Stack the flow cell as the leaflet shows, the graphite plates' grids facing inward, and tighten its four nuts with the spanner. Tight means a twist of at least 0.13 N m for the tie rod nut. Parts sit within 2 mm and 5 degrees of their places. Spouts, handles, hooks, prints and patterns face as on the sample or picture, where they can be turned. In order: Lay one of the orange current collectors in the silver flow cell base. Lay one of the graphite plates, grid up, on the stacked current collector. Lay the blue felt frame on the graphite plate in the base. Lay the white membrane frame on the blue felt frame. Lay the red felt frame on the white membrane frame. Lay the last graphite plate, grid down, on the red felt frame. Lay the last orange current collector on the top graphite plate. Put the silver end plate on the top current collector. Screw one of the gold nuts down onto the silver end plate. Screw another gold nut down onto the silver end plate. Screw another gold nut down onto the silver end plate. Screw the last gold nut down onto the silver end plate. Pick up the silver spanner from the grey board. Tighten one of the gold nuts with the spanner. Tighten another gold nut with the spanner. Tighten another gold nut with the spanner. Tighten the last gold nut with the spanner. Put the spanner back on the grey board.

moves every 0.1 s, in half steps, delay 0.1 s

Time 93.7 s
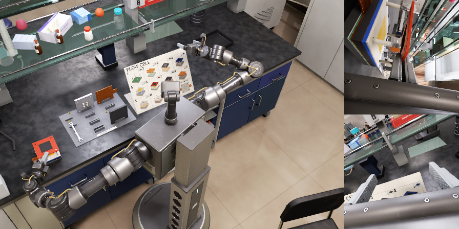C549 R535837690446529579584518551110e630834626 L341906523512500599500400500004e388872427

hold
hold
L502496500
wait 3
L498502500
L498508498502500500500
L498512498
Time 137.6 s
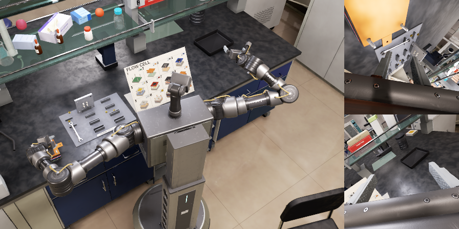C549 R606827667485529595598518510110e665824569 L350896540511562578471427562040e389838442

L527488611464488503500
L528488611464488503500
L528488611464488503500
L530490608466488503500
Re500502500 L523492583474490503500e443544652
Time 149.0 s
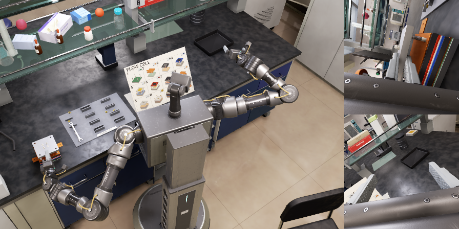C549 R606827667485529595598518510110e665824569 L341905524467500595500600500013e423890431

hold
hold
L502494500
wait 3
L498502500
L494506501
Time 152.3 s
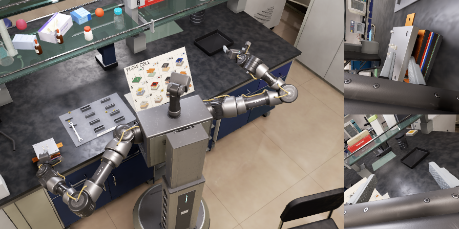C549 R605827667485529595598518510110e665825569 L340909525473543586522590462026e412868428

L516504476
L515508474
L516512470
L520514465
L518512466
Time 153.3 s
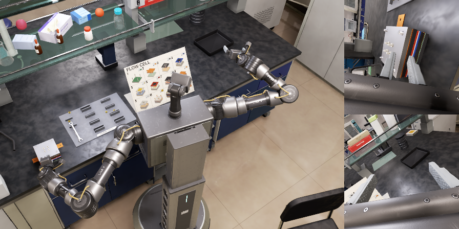C549 R606828667485529595598518510110e665825569 L344910517475548584526587458026e415863425

hold
hold
R498500502 L500500498
L502498498
L503482495
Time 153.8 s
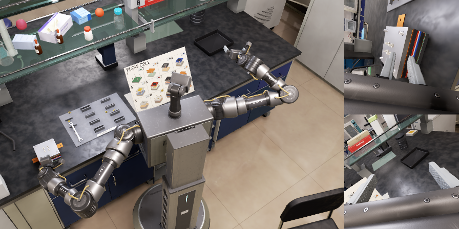C549 R606827667485529595598518510110e665825569 L344910518475549584526587457026e414863425

L503462493498498500495
L487450498491496508500
L469448508485494517500
L453460520478492525500
L444472526473490526500
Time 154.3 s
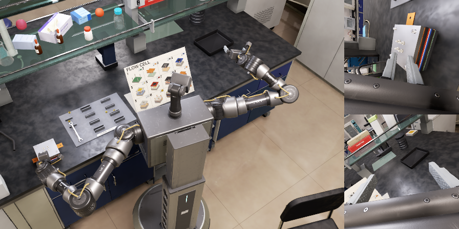C549 R606828667485529595598518510110e665825569 L341900518469552580521585452021e414857425

L440486528471488526500e444472528
L438494527471488526500e441478532
L440500526469490527500e440482537
L440500526467492527500
L440500526466492525500
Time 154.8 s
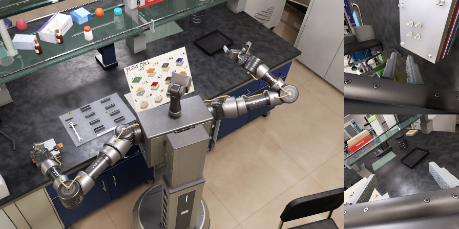C549 R606827667485529595598518510110e665825569 L326898524450561562508574433021e401850431

L442502524466490523500
L442500524466490521500
L442500524465490519500
L444500526465492519500
L442500526463492518500
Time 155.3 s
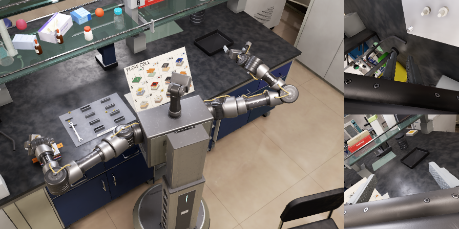C549 R606827667485529595598518510110e665825569 L312898530435565539502553415021e385845445

L444500524462492516500
L444500524462490516500
L455500519468492513500
L466498515475494509500
L483498506
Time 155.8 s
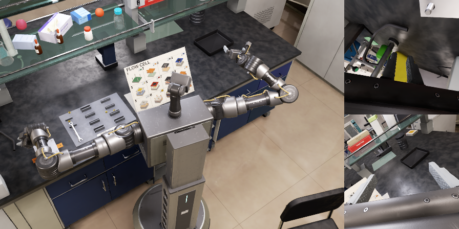C549 R606828667485529595598518510110e665825569 L299898536425565516502526404021e371844464

hold
L500500498
hold
hold
hold
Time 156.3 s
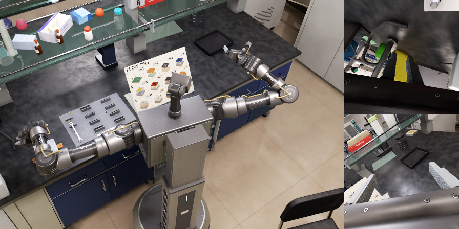C549 R606827667485529595598518510110e665825569 L298898536424564513503523403021e369845468

hold
L500502500
hold
hold
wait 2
R500494500 L500494500
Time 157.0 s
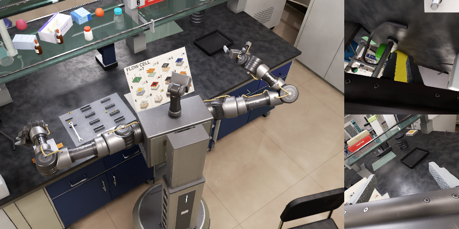C549 R606828667485529595598518510110e665825569 L298898536424564513503523403021e368845468

R500486500e499482496 L500486500e498488502
R500474500e499470496 L500474500e498476502
R500464498e500462498 L500464500e498466502
R500456498e500458500 L500456500e500462500
R500448500e498450500 L500446500e500458502
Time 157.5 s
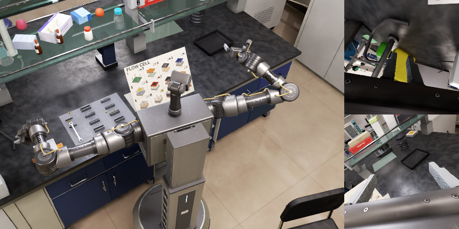C549 R606823667485529595598518510110e665820568 L298894536424564513503523403021e368841468

R500452500e500454500 L500452500e500456502
R500456500e500458500 L500456500e498458502
R500462500e500464500 L500464500e500460500
R500462500e500462500 L500462500e500464500
R500462500e500462500 L500462500e500462500
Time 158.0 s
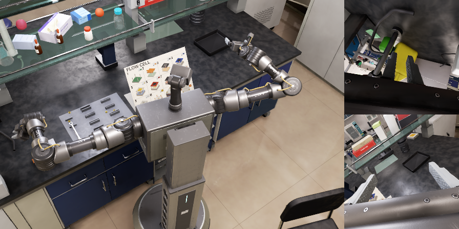C549 R606812667485529595598518510110e665809568 L298883536424564513503523403021e368831468

R500462500e500460500 L500460500e500462500
R500460500e500460500 L500460500e500460502
R500462500e500462500 L500462500e500460500
R500462500e500462500 L500462500e500460500
R500462500e500462500 L500460500e500462500
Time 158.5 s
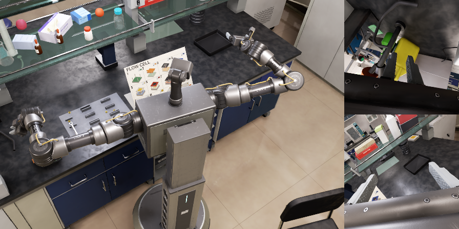C549 R606802667485529595598518510110e665800568 L298873536424564513503523403021e368822468

R500462500e500462500 L500460500e500462500
R500460500e500462500 L502462500e500462500
R500462500e500464500 L500464500e500464500
R500466500e500466500 L500466500e500466500
R500468500e502466500 L500468500e500466500
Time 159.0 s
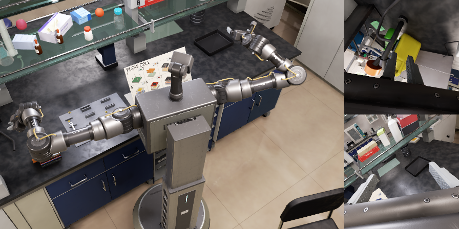C549 R606793667485529595598518510110e665790568 L298864536424564513503523403021e368812468

R500462500e502462500 L500462500e500462500
R500458500e502458500 L500458500e500456500
R500454500e500456500 L500454500e498454502
R500462500e500462500 L502462500e500460502
R500466500e500466500 L500466500e500466500
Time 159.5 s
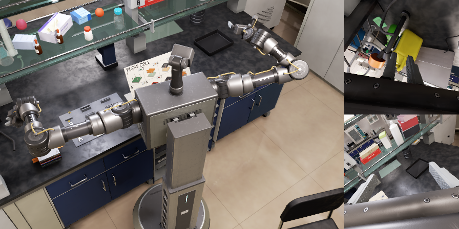C549 R606784667485529595598518510110e665781568 L298854536424564513503523403021e368803468

R500466500e502466500 L500466500e500468500
R500462500e502462500 L500460500e500462500
R500458500e500458500 L500456500e500456500
R500460500e500460500 L500460500e500458502
R502462500e500462500 L500464500e500462500
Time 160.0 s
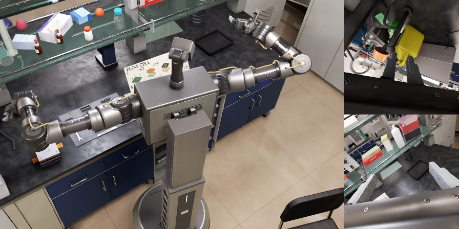C549 R606775667485529595598518510110e665772568 L298845536424564513503523403021e368794468

R500470500e502466500 L500470500e500462500
R500480500e502474502 L500478500e500468500
R500490500
hold
R500500500
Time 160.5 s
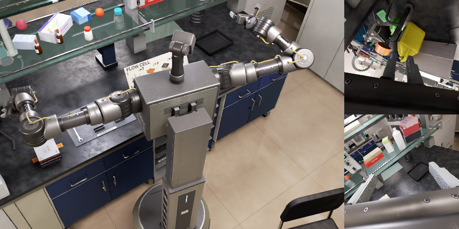C549 R606768667485529595598518510110e665765569 L298839536424564513503523403021e368786468

hold
hold
hold
B499500496
B497500485
B495500468
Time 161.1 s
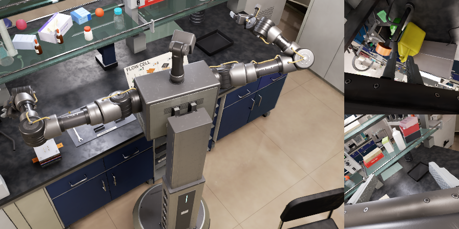C549 R607768666486529595598518510110e665765568 L298839537425564513502523403021e368786468

R505498497 L502498502 B492500451
L503498504 B490501439
B488501430
R504500497 L502498502 B488501426
R502500498 B488501428
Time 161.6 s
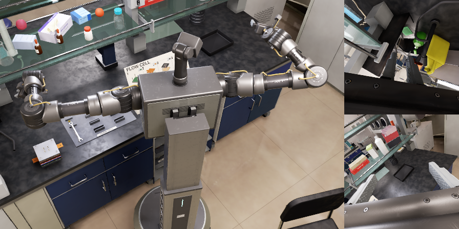C549 R636768642504529596598518490110e673765538 L307839577429564528483523404021e363786492

B489501432
B490501443
B492500456
R496500503 L498500498 B495500472
L497500496 B498500488
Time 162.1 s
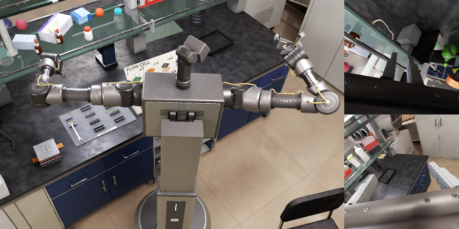C549 R660768610524529593594518471110e675765498 L325839614436564542464523409021e362786522

R495500507 L497500496
L498502498
hold
L500500500
hold
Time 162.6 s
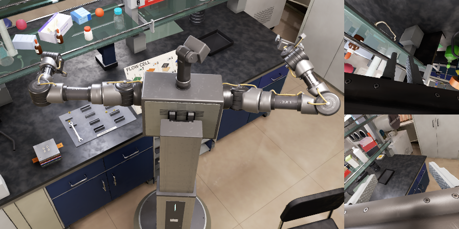C549 R660768610525529592594518469110e674765495 L326839615436564542463523410021e363786524

hold
hold
hold
L506522501493504495500
L514546499486508493500
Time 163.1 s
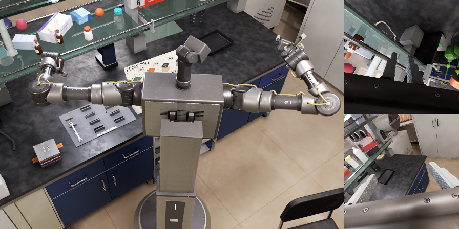C549 R660768609525529592594518469110e674765495 L326839615436564542463523410021e363786524

L522574500477512486500
L529590502470514484500
L533602502467518480500
L533604503467520480500
L533604502469520478500
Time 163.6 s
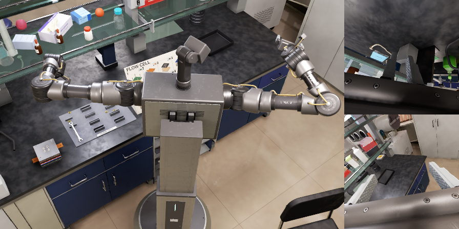C549 R660768609525529592594518469110e674765495 L332859616450580534454509411021e362788532

L535604501469520478500
L535602499471522477500
L535602499473522477500
L535602499474522475500
L535602501474524475500
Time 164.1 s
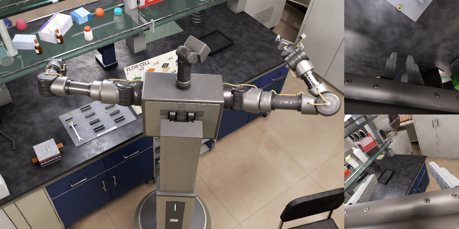C549 R660768609525529592594518469110e674765495 L340884616471594519440498420021e364793545

L535600501476524474500e524540577
L535600501476524474500
L533594502481522475500
L530592498483520477500
L520574498489512484500
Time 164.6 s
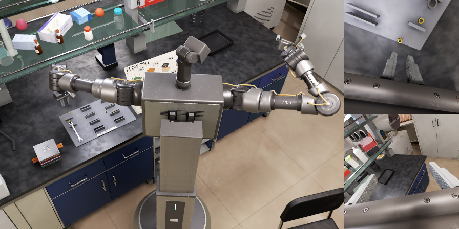C549 R660768609525529592594518469110e674765495 L348909616495600504425499434021e371804564

L508554498494506493500
L502528500
hold
L500500500
hold
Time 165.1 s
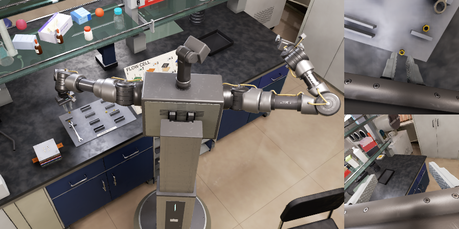C549 R660768609525529592594518469110e674765495 L350918616500600500422500437021e377813572

hold
L500512500500498500500
L500524500500496500500
L500532500
L500528500
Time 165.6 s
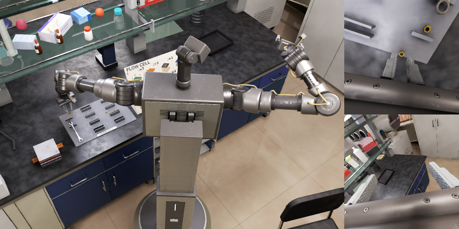C549 R660768609525529592594518469110e674765495 L350921616500600500423500436021e378815573

L500524500
L500520500
L500514500
hold
hold
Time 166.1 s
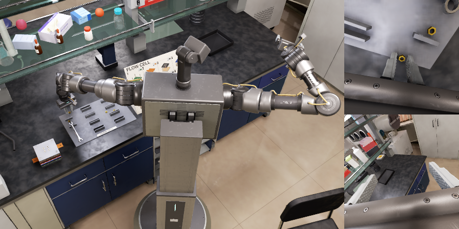C549 R660768609525529592594518469110e674765495 L350926616500600500423500436021e381819575

L500498500500500500497
L500498500500500500496
hold
L500500500500500500497
hold
L500500500500500500497
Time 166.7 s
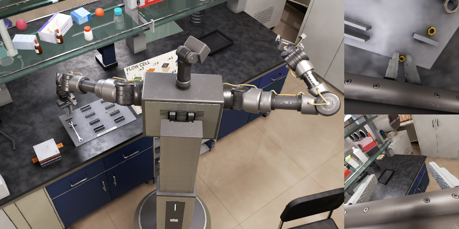C549 R660768609525529592594518469110e674765495 L350926616500600500423500436014e381819575

hold
L500500500500500500497
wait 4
L500482500
L499464496
L496444482
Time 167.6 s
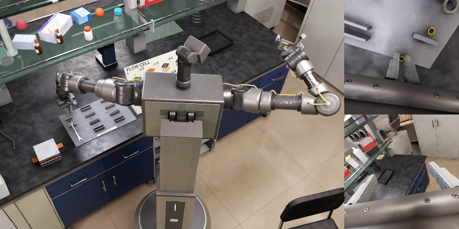C549 R660768609525529592594518469110e674765495 L350924616500600500423500436011e380819575

L494438460500498500500
L490446429500488500500
L487462405500478500500
L484474391500472498500
L484474389500472498500
